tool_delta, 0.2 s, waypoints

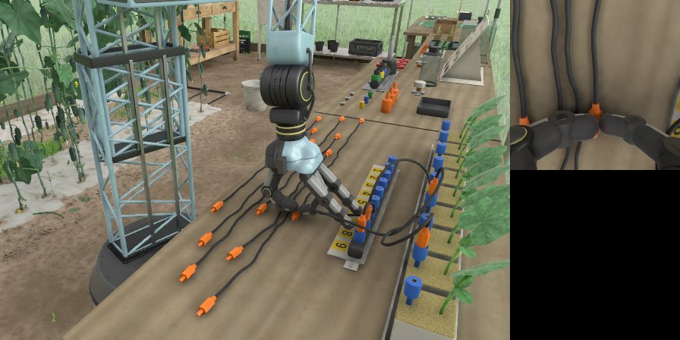R 95 484 753, 11 99 -5, 89 -12 -43, 0, tips 0 -9 153, 30 122 159, 0 14 160, -30 121 160. Base. Camera 495, 0 45 89, 100 -1 0

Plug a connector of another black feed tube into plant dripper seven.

R500500499500500500500t500498503i500500501m500496498r500501499 B500500500
